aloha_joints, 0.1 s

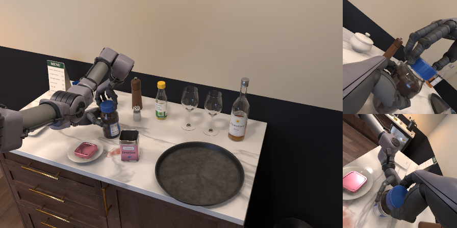R joints 63 -5 41 29 -96 -75, 672 -136 1071, 0 -10 -100, 10 99 -9, 57, tips 14 15 124, 24 86 126, 5 88 125, -14 79 122, -35 80 109. L joints 40 -17 40 71 -34 -9, 673 -132 991, 7 -97 -23, -100 -7 0, 67, tips 14 -7 124, 24 -91 125, 5 -89 125, -15 -89 122, -36 -86 109. Torso joints 572. Base. Camera -308 -793 1803, 78 29 -56, 36 -93 1
[0.694, -0.300, 0.689, 1.245, -0.602, -0.161, 0.70, 0.014, -0.007, 0.124, 0.024, -0.091, 0.125, 0.005, -0.089, 0.125, -0.015, -0.089, 0.122, -0.036, -0.086, 0.109, 1.092, -0.089, 0.712, 0.502, -1.678, -1.314, 0.59, 0.014, 0.015, 0.124, 0.024, 0.086, 0.126, 0.005, 0.088, 0.125, -0.014, 0.079, 0.122, -0.035, 0.080, 0.109, 0.572, 0.000, 0.000, 0.000]

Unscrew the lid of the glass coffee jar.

[0.696, -0.298, 0.688, 1.243, -0.605, -0.155, 0.55, 0.019, -0.060, 0.109, 0.022, -0.061, 0.122, 0.005, -0.073, 0.123, -0.014, -0.081, 0.122, -0.037, -0.084, 0.109, 1.092, -0.090, 0.712, 0.501, -1.684, -1.310, 0.44, 0.020, 0.052, 0.113, 0.022, 0.062, 0.122, 0.005, 0.072, 0.123, -0.014, 0.079, 0.122, -0.035, 0.079, 0.109, 0.572, 0.000, 0.000, 0.000]
